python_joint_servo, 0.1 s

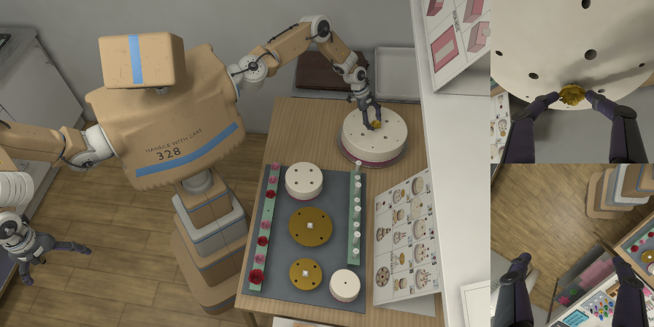R joints -7 146 15 102 -74 54 32, 306 -432 487, 0 0 -100, 0 100 0, 126, tips 0 -74 146, 0 74 147. L joints 65 106 -131 77 6 14 13, 158 752 120, 48 20 -85, -40 92 -1, 41, tips 0 28 146, 0 -29 147. Torso joints 577. Base. Camera 863 -104 1322, -55 20 -81, 48 87 -11
right.servo_j([-0.124, 2.556, 0.262, 1.779, -1.300, 0.947, 0.557])
right.gripper.move(0.126)
right.move_thumb(0.000, -0.074, 0.146)
right.move_index(0.000, 0.074, 0.147)
left.servo_j([1.141, 1.848, -2.279, 1.352, 0.107, 0.238, 0.223])
left.gripper.move(0.041)
left.move_thumb(0.000, 0.028, 0.146)
left.move_index(0.000, -0.029, 0.147)
torso.move(0.577)
base.move(0.000, 0.000, 0.000)

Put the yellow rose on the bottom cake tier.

right.servo_j([-0.126, 2.558, 0.264, 1.778, -1.300, 0.948, 0.558])
left.servo_j([1.162, 1.821, -2.337, 1.330, 0.143, 0.234, 0.244])
left.gripper.move(0.025)
left.move_thumb(0.000, 0.017, 0.143)
left.move_index(0.000, -0.011, 0.142)
